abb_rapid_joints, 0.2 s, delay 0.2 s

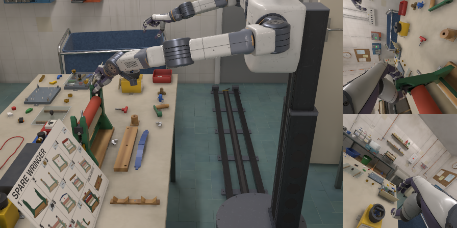R joints 84 89 -93 116 -154 34 -111, 574 -440 333, 49 -4 -87, 87 -8 50, 52, tips 15 13 124, 24 80 125, 7 80 125, -10 40 66, -22 39 59. L joints 86 17 -109 57 -64 18 99, 768 22 216, 69 1 -72, 0 100 1, 23, tips 15 -27 124, 24 -65 126, 6 -65 125, -10 -42 56, -22 -41 51. Torso joints 781. Base. Camera 348 1574 882, 6 -89 -45, -100 -5 -2
T_ROB_R: MoveAbsJ [84.3,89.2,-93.4,115.8,-154.1,34.1,-111.0], vmax, fine, tool0;
T_ROB_R: g_MoveTo 51.6;
T_ROB_R: Set_thumb [15.3,13.4,124.3];
T_ROB_R: Set_index [23.8,79.8,125.1];
T_ROB_R: Set_middle [6.6,80.3,125.2];
T_ROB_R: Set_ring [-9.7,40.2,66.1];
T_ROB_R: Set_little [-21.8,38.9,59.2];
T_ROB_L: MoveAbsJ [85.7,16.8,-108.6,57.4,-63.7,18.1,99.5], vmax, fine, tool0;
T_ROB_L: g_MoveTo 22.5;
T_ROB_L: Set_thumb [14.9,-27.1,124.2];
T_ROB_L: Set_index [24.3,-64.6,125.6];
T_ROB_L: Set_middle [6.4,-64.7,125.1];
T_ROB_L: Set_ring [-10.4,-42.5,55.7];
T_ROB_L: Set_little [-21.8,-41.4,50.8];
Set_torso [781.3];
Set_base [0.0,0.0,0.0];

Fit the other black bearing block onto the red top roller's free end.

T_ROB_R: MoveAbsJ [84.3,89.0,-93.4,115.7,-154.0,34.1,-111.1], vmax, fine, tool0;
T_ROB_R: Set_thumb [15.4,13.5,124.3];
T_ROB_R: Set_index [23.8,80.7,125.0];
T_ROB_R: Set_middle [6.5,80.8,125.1];
T_ROB_R: Set_ring [-9.7,40.3,65.6];
T_ROB_R: Set_little [-21.6,38.8,59.3];
T_ROB_L: MoveAbsJ [83.0,16.1,-107.2,55.4,-63.3,17.7,96.7], vmax, fine, tool0;
T_ROB_L: g_MoveTo 8.0;
T_ROB_L: Set_thumb [16.1,-43.3,120.1];
T_ROB_L: Set_index [22.9,-55.6,123.2];
T_ROB_L: Set_middle [6.1,-56.5,122.1];
T_ROB_L: Set_ring [-10.6,-42.8,55.4];
T_ROB_L: Set_little [-21.4,-41.4,50.8];
